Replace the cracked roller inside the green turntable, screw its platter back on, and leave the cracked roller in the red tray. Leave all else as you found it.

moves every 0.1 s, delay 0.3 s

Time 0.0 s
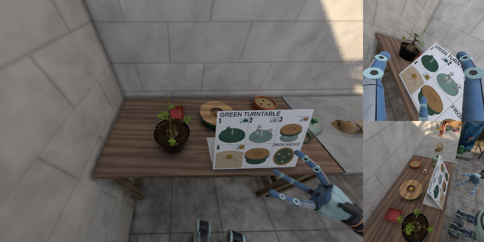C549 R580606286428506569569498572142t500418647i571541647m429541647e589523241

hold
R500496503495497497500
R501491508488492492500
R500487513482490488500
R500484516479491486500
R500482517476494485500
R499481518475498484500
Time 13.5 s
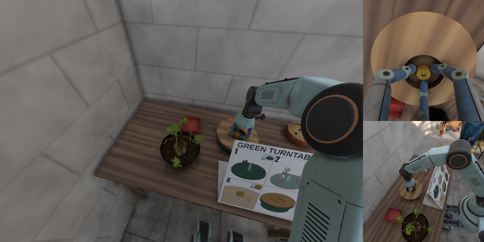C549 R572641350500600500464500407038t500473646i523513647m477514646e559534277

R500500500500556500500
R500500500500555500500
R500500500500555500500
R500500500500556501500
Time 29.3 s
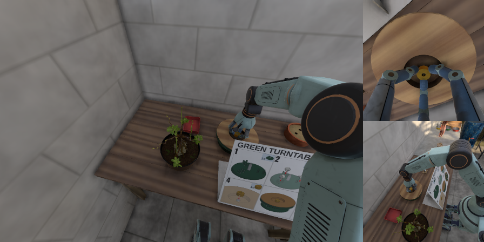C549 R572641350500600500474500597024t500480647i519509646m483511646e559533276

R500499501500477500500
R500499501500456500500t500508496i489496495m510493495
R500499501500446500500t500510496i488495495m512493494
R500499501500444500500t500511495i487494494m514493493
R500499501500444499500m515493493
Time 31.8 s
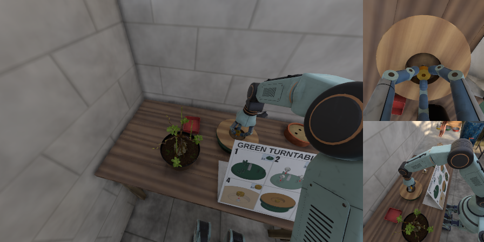C549 R572636350500600500464500407023t500481646i517510646m482510647e559532275

R532499487500548500500
R533500487500551500500
R534501486500552500500
R534501485500552500500
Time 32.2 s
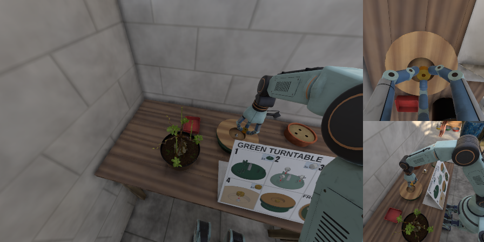C549 R581629346500600500426500432023t500481646i517510646m483510646e562528270

R534501485500551500500
R534501486500552500500
R534501486500552500500
R534502486500552500500
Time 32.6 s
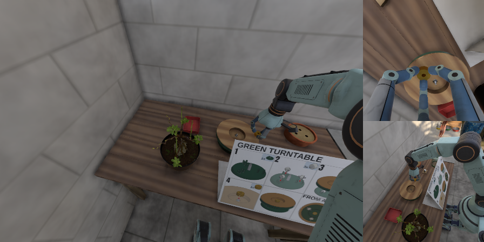C549 R594629341500600500400500494023t500481646i517510646m483510646e566528268

R534506486500551499500
R533513486500550499500
R527527488500542500500
R520539491500531500500
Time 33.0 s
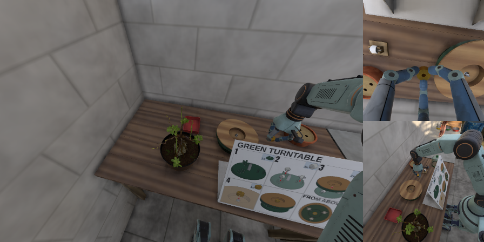C549 R609630335499600500425499566023t500481646i517510646m483510646e571528267

R512541495500518500500
R505537498500507500500
R500529500500502499500
R499522500
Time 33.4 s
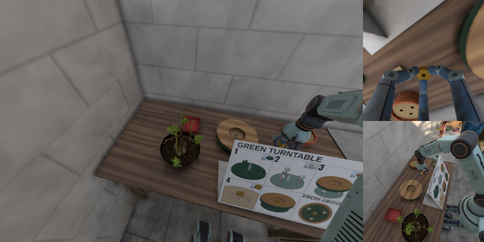C549 R621643330500600500481500598023t500481646i517510646m483510646e579535270

R499516500
R500511500
R500506500
hold
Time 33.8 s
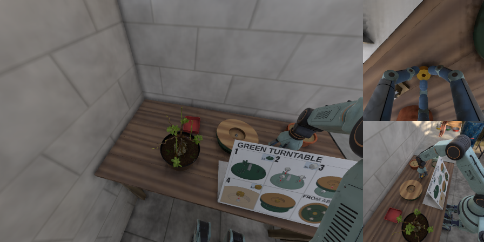C549 R622655329500600500485500599023t500481646i517510646m483510646e582539274

hold
R500499500t500505498i493497497m508496497
R500497500t500499500i499500500m501500500
R500497500t500498500i502501500m498501500
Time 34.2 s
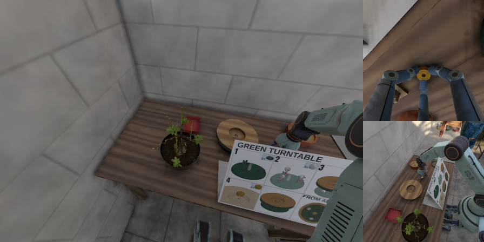C549 R622657330501600500485500599023t500481646i517510646m483510646e582540274

Rt500496500i504502500m497502500
R500499500t500489500i509505500m491505500
Ri509505500m491505500
Rt500493500i506503500m494503500
